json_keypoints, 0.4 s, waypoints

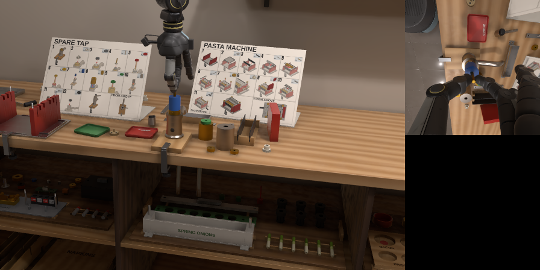R 664 -421 199, 10 -1 -99, 99 3 10, 3, tips 0 -13 175, 30 99 175, 0 14 177, -30 101 175. Camera -794 -851 600, 91 21 -35, 23 -97 3
{"arm": {"points": [651.8, -420.8, 318.0, 652.8, -421.8, 197.4, 675.9, -421.2, 199.8], "thumb": [0.0, -12.5, 175.3], "index": [30.3, 99.5, 174.8], "middle": [0.0, 14.0, 177.3], "ring": [-30.3, 100.8, 174.7]}}

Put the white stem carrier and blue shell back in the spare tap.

{"arm": {"points": [651.7, -420.6, 317.6, 651.7, -421.7, 197.0, 676.8, -421.0, 199.6], "thumb": [0.0, -13.6, 175.3], "index": [30.3, 99.2, 174.9], "middle": [0.0, 15.1, 177.3], "ring": [-30.3, 101.8, 174.7]}}
